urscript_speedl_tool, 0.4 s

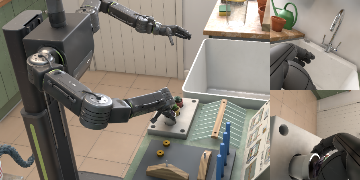R 57 979 1338, 45 86 22, -47 2 88, 43, tips 13 10 105, 21 65 105, 5 67 105, -9 35 48, -18 34 44. L 144 837 1739, 50 43 -76, -86 12 -50, 81, tips 13 10 103, 18 -89 104, 3 -90 105, -11 -90 102, -24 -88 86. Base. Camera 1043, -5 53 84, 100 8 0

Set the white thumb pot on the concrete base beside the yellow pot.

speedl(in_tool([0.010, 0.001, 0.014, 0.00, 0.00, 0.00]), a=5) # right
rq_move(166) # right
set_thumb([0.000, 0.000, 0.000]) # right
set_index([0.000, 0.000, 0.000]) # right
set_middle([0.000, 0.000, 0.000]) # right
set_ring([0.000, 0.000, 0.000]) # right
set_little([0.000, 0.000, 0.000]) # right
speedl(in_tool([0.000, 0.000, 0.000, 0.00, 0.00, 0.00]), a=5) # left
rq_move(0) # left
set_thumb([0.000, 0.000, 0.000]) # left
set_index([0.000, 0.000, 0.000]) # left
set_middle([0.000, 0.000, 0.000]) # left
set_ring([0.000, 0.000, 0.000]) # left
set_little([0.000, 0.000, 0.000]) # left
set_base([0.000, 0.000, 0.000])
